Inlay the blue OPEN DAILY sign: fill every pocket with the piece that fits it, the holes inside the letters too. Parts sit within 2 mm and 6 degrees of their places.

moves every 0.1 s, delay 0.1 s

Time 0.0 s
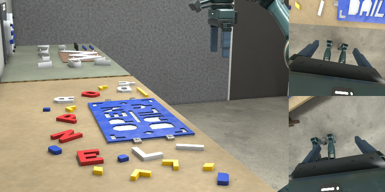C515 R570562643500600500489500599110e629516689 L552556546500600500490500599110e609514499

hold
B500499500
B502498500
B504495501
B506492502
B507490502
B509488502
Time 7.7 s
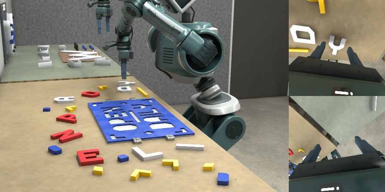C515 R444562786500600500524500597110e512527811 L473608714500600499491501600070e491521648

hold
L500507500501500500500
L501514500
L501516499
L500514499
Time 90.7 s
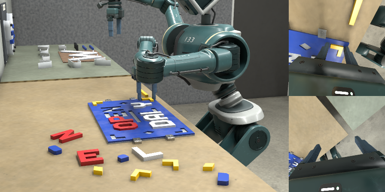C515 R461562754500600500524500597110e529527779 L499614638500600499597500526046e502569564

L500497500
L500491500
L500486496500498500500
L501483488500495500500
L502483478501491500487
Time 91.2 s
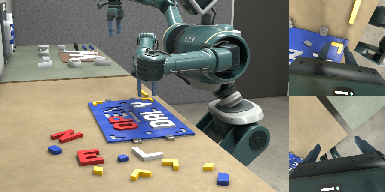C515 R461562754500600500524500597110e529527779 L499610637500600499596500528046e502567564

L503486469500487500500
L504491460500483500500
L504495454500480500500e536498459
L505498450500478499500e543498459
L506499450500478499500
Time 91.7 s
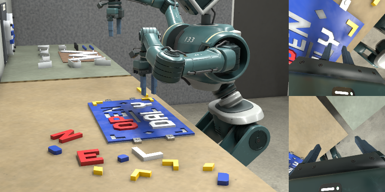C515 R461562754500600500524500597110e529527779 L501604616500600500583500556033e515564547

L507500450500478500500
L507500450499478500500
L507500450499478500500
L508500450500478500500
L509500450500478500500
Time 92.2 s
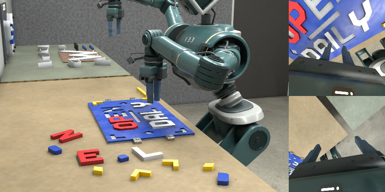C515 R461562754500600500524500597110e529527779 L506604588501600500552499585033e544566529

L509500450499478500500
L509500450499478499500
L510500451500478499500
L511500452500478500500
L511500452499478500500
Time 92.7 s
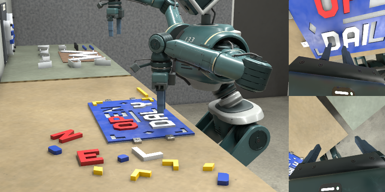C515 R461562754500600500524500597110e529527779 L511604560502600501512499599033e573566525

L511500451499478500500
L512500451499478500500
L513500452499479500500
L513500452500479500500
L513500452500478500500
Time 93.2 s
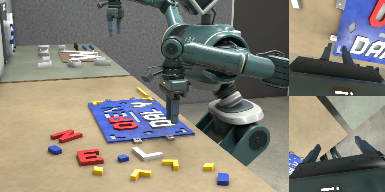C515 R461562754500600500524500597110e529527779 L519604533501600500470500595033e590565528

L514500452499478500500e511501503
L514500452499478500500e508502502
L515500452499478500500e505501501
L515500452499478500500e502500501
L516502453500478500500
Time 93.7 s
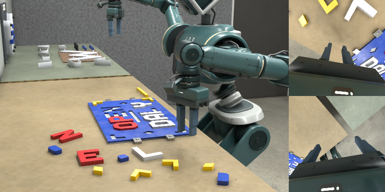C515 R461562754500600500524500597110e529527779 L527604507501600501433500574033e596564530

L516504455500479500500
L515506457499480500500
L512509463499483500500
L509511472499487500500
L506511481499491500500
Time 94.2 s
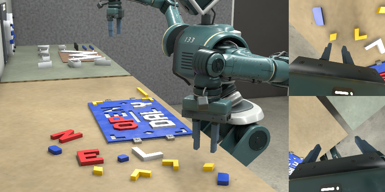C515 R461562754500600500524500597110e528527779 L535607484501600501411500545033e594564529

L503509489499495500500
L502506495
hold
hold
hold
hold
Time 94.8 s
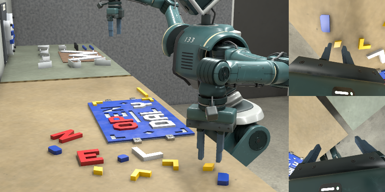C515 R461562754500600500524500597110e528527779 L537611480501600500408501539033e593565529

L499504500
L498508499
L498509499
L499508500
L500505500
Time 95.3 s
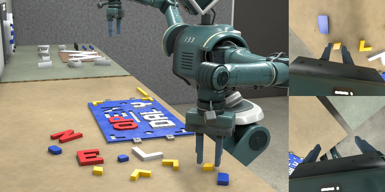C515 R461562754500600500524500597110e529527779 L537614479501600500408501539033e593565529

L500503500
L500501500
hold
L500500500500500501483
hold
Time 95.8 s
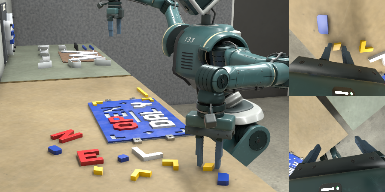C515 R461562754500600500524500597110e529527779 L537615479501600500408501539033e593565529

hold
hold
hold
L500500500500500499494
hold
hold
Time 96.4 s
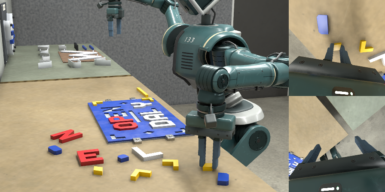C515 R461562754500600500524500597110e528527779 L537615479501600500408501539020e593565529

L500495500
L500488501
L496481506500501501500
L492477514500503500500
L488478523500504500500
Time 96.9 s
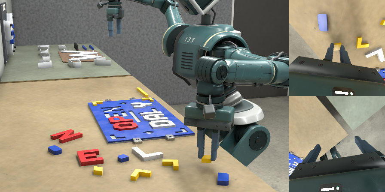C515 R461562754500600500524500597110e528527779 L535609481500600500408500540020e593565529

L483484530500504500500
L480490537501505500500
L477495541501506500500
L476498543501506500500
L475500543500506500500
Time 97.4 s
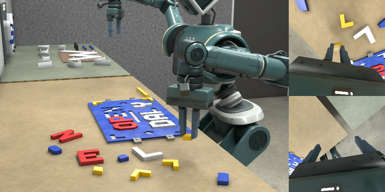C515 R461562754500600500524500597110e529527779 L525602500500600500413500549020e593564529

L476500543500506500500
L476500544501506500500
L476501543501506500500
L475503542500506500500
L477506540500505500500e478502497
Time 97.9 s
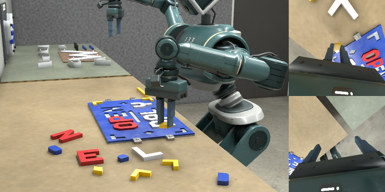C515 R461562754500600500524500597110e529527779 L511603524500600500419501559020e585565527

Re500499500 L479509537501505500500e479500497
L484512529501504501500
L488512521500503501500
L493512513
L496509507500501500500
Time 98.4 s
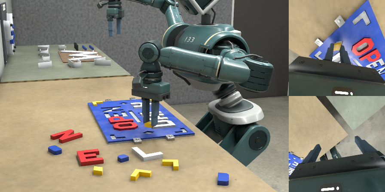C515 R461562754500600500524500597110e529527779 L501608541500600500424500565020e574566525

L498505503
hold
hold
hold
L500502500
L499504500
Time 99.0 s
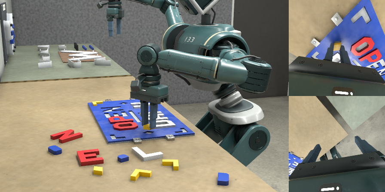C515 R461562754500600500524500597110e529527779 L501610542500600500424500565020e573567525

L500505500
L500505500
L500505500
L500505500
L500504500
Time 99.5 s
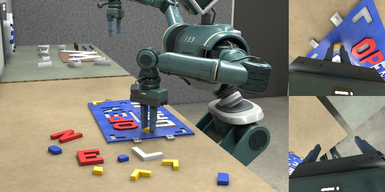C515 R461562754500600500524500597110e529527779 L500613542500600500424500565020e573567525

L500503500
L500502500
hold
hold
L500500500500500500510
L500500500500500500507
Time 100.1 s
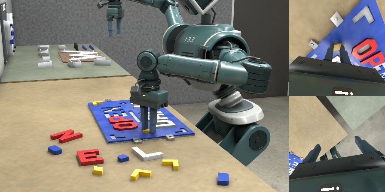C515 R461562754500600500524500597110e529527779 L500614542500600500424500565020e574568525

hold
hold
L500499500
L500494500
L501488499
L504484493500499500500
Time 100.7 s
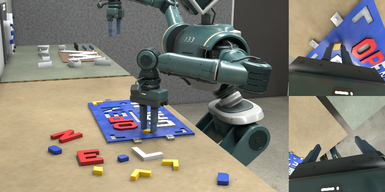C515 R461562754500600500524500597110e529527779 L500612542500600500424500565027e573567525

L508483485500497500509
L513485475500495500500
L517489467500494500500
L520493460500493500500
L523496455500492500500
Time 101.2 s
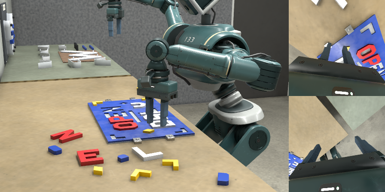C515 R461562754500600500524500597110e529527779 L507605529500600500419500559036e580566526

L525499453500492499500
L525500452500492499500
L524500452500492500500
L524500453500492500500
L525500453499491500500
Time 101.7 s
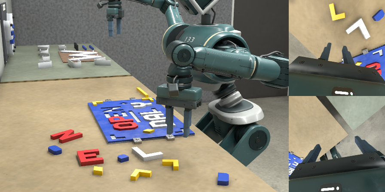C515 R461562754500600500524500597110e529527779 L521604503500600501411500545036e590565528

L525500453499491500500
L524501453499492500500
L523503453499492499500
L522505455500492499500
L520507460500493500500
